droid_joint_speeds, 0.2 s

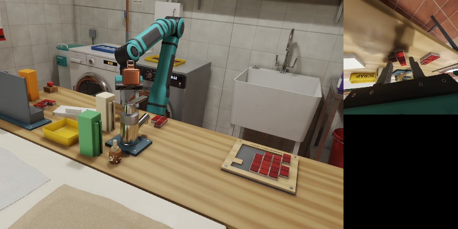R joints 6 -28 132 29 48 -51, 472 25 43, 53 31 -79, -51 86 0, 44. Camera 1385 408 441, -89 -20 -40, -25 96 8

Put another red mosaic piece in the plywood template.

[0.00, 0.01, 0.09, 0.05, -0.09, -0.07, 0.60]
